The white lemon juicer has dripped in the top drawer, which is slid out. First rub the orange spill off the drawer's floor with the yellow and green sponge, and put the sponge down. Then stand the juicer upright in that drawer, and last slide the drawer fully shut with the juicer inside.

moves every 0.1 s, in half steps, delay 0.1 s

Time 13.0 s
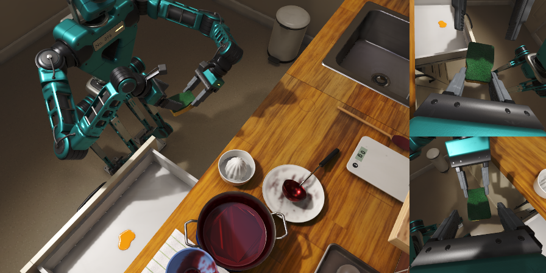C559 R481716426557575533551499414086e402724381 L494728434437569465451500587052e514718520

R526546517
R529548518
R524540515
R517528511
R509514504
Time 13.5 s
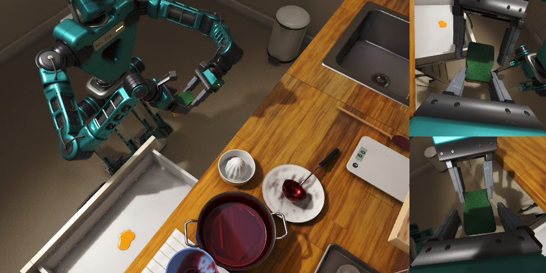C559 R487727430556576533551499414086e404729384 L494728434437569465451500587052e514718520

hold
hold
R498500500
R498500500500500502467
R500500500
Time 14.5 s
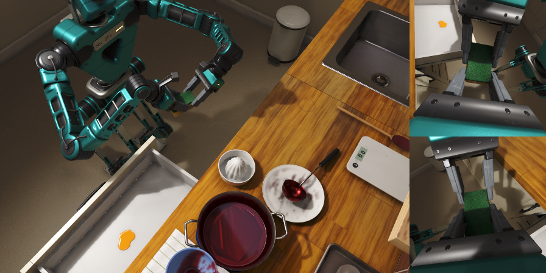C559 R488728430556576534551500414054e405730384 L494728434437569465451500587052e514718520

hold
L500500500500500500523
hold
hold
hold
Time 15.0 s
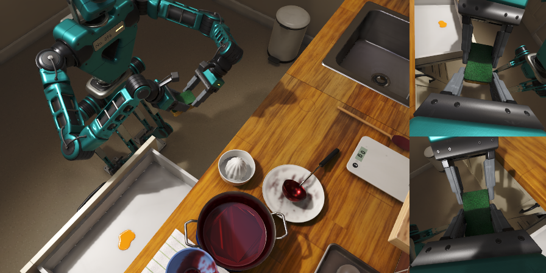C559 R488728430556576534551500414054e405730384 L494728434437569465451500587061e514718520

hold
hold
R490500492 L511498506
R471500480500502500500 L530490518
R457502464500510498500 L548484533
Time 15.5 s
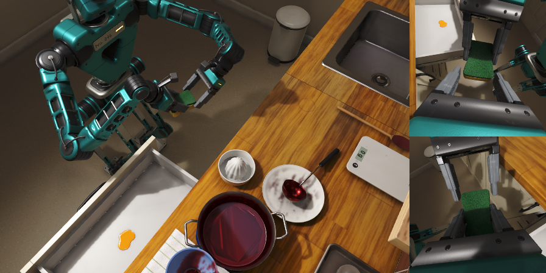C559 R485728428556576533551500414054e402730383 L497727435437569465451500587075e515717521

R456506448500522498500 L559480545
R465508442500530500500 L559482557
R478508445500534502500 L554486568
R490508453500536500500 L545490576
R497510456500536500500 L536494580
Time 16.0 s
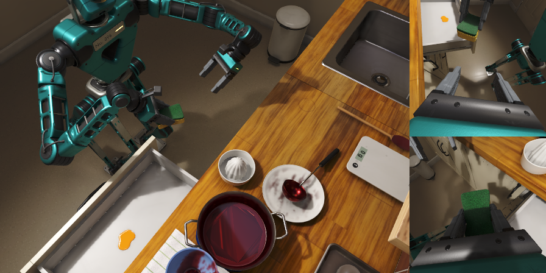C559 R477730414564575516525500403054e388731379 L512722452437569464451500587075e517715532

R497510456500536500500 L530496582
R497508458500536500500 L530498580
R497508458500536500500 L523498571
R497510456500536500500 L517498552e500486545
R497510456500536500500 L511498530e499482533
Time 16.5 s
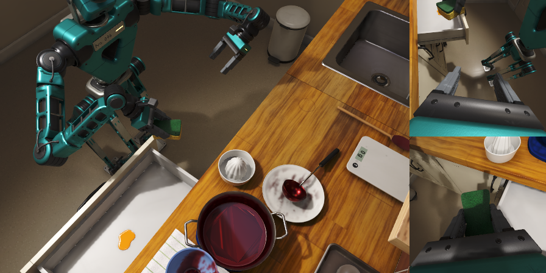C559 R476732403566575496494500400054e384731379 L519722470437569464451500587075e518716545

R495508458500536500500
R495508458500534500500 L500500502
R495510456500534500500
R495510456500536502500
R493510459500536502500
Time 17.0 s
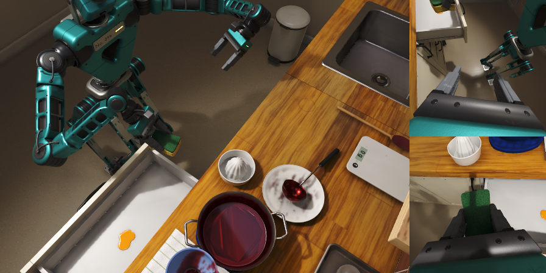C559 R475735391561575474461500408054e384731379 L520721473437569465451500587075e518713549

R493510460500536500500
R492510461498536500500
R492512461498534500500
R492512461500536500500
R490514463500536500500e510490500
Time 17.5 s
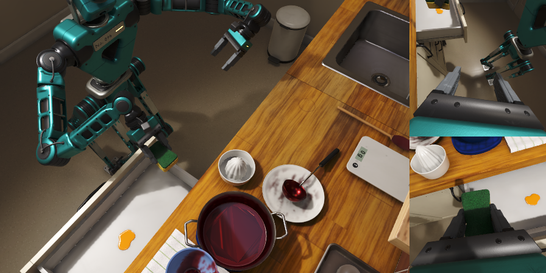C559 R473738380548576455432500427054e386731379 L520721473437569465451500587075e518713549

R490514465500536500500e505480495
R488516464500536500500e505480495
R487518466500534500500e503484495
R487516468500534500500e507482496
R487518468500536500500e512482497
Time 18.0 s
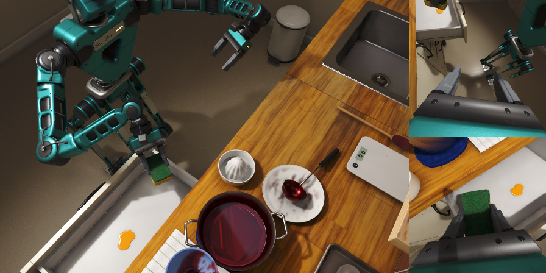C559 R469743369528576441410500457054e389727378 L520721473437569465451500587075e518713549

R487520468500536500500e512482497
R485520470500534500500e510484498
R484520473500534500500e512486499
R486522472500536500500e516486501
R484524473500536500500e516486501
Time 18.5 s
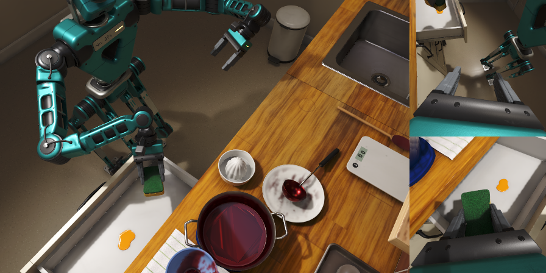C559 R465748362509576435401500487054e391723378 L520721473437569465451500587075e518713549

R482524475500534500500e515486501
R483524477500534500500e519486502 L500500500
R483526477500536500500e517490502
R483528477500536500500e517490502
R483528479500534500500e515490503
